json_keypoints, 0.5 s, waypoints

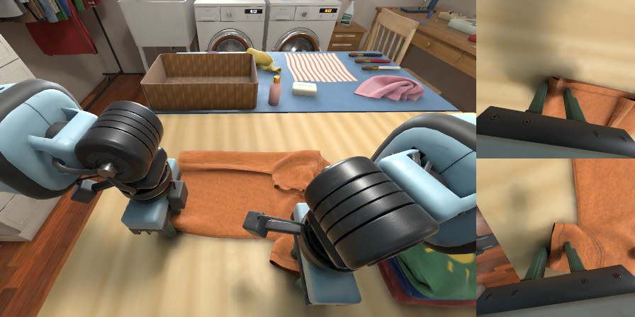R 311 -101 814, 1 0 -100, 100 0 1, 36. L 389 132 814, 0 0 -100, 100 -1 0, 32. Base. Camera 232 1 1173, 67 1 -74, 2 -100 0
{"right": {"points": [309.6, -101.0, 933.9, 283.1, -101.2, 813.6, 338.7, -101.3, 814.2]}, "left": {"points": [389.4, 132.4, 934.2, 415.6, 132.2, 814.2, 363.1, 132.6, 814.2]}, "base": [0.0, 0.0, 0.000]}

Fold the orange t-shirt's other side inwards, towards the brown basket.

{"right": {"points": [317.0, -101.0, 932.1, 293.7, -102.2, 812.1, 340.1, -102.2, 812.1]}, "left": {"points": [396.0, 132.4, 932.4, 416.9, 132.2, 812.2, 372.7, 132.6, 812.6]}}
